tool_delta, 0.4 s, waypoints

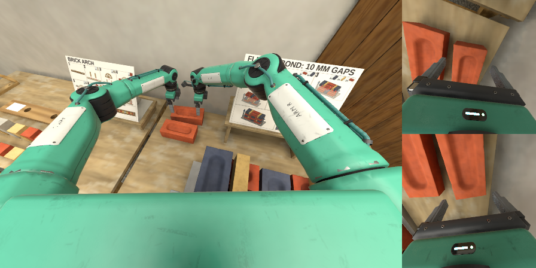R -8 606 613, 0 100 0, 14 0 99, 110. L -166 606 636, 0 100 0, 15 0 99, 110. Base. Head -1 56. Camera 734, 0 83 56, 100 0 0

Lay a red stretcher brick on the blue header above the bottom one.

R501503575 L501502575500500500501 B500500500
